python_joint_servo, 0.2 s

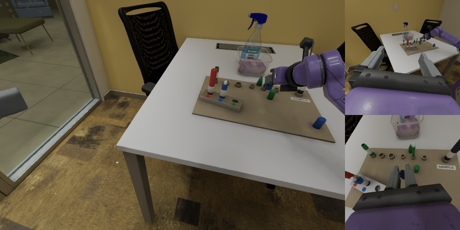R joints 145 94 60 110 40 82 13, 544 -524 837, 78 -27 -56, -33 -95 1, 17. L joints 121 87 109 134 111 43 -15, 378 139 1024, 57 -82 -8, -81 -55 -20, 94. Torso joints 400. Base. Camera 131 -25 1126, 73 -22 -65, -29 -96 0
right.servo_j([2.532, 1.640, 1.050, 1.929, 0.690, 1.429, 0.227])
right.gripper.move(0.017)
left.servo_j([2.116, 1.516, 1.904, 2.344, 1.944, 0.747, -0.270])
left.gripper.move(0.094)
torso.move(0.400)
base.move(0.000, 0.000, 0.000)

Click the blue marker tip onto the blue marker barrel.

right.servo_j([2.535, 1.506, 1.039, 1.902, 0.887, 1.323, 0.216])
right.gripper.move(0.000)
left.servo_j([2.116, 1.516, 1.904, 2.344, 1.945, 0.747, -0.272])
